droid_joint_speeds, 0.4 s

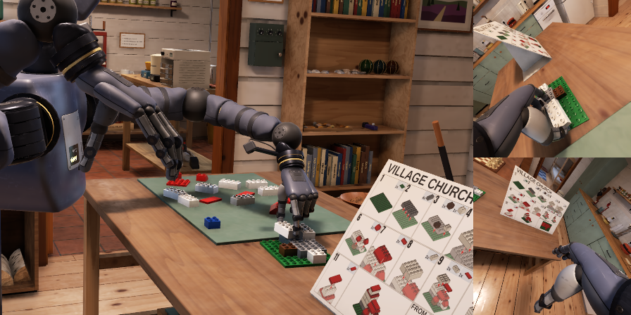R joints 101 105 -56 112 -81 95 -170, 331 -500 1108, 0 0 -100, 100 0 0, 96, tips 15 -12 123, 21 106 124, 4 106 125, -13 107 122, -28 104 102. L joints 90 38 -98 80 114 -52 -37, 597 116 851, -4 -1 -100, -34 94 1, 37, tips 23 -13 124, 14 -84 125, 7 -45 62, -10 -42 56, -22 -42 51. Torso joints 595. Base. Camera 485 -1348 1295, -1 98 -19, 100 2 5

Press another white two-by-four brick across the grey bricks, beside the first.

[0.00, 0.00, 0.00, 0.00, 0.00, 0.00, 0.00, 0.00, 0.000, 0.000, 0.000, 0.000, 0.000, 0.000, 0.000, 0.000, 0.000, 0.000, 0.000, 0.000, 0.000, 0.000, 0.000, 0.00, 0.00, 0.00, 0.00, 0.00, 0.00, 0.00, 0.78, -0.009, 0.007, 0.004, -0.001, -0.005, 0.002, 0.000, 0.000, 0.000, 0.000, 0.000, 0.000, 0.000, 0.000, 0.000, 0.000, 0.000, 0.000, 0.000]
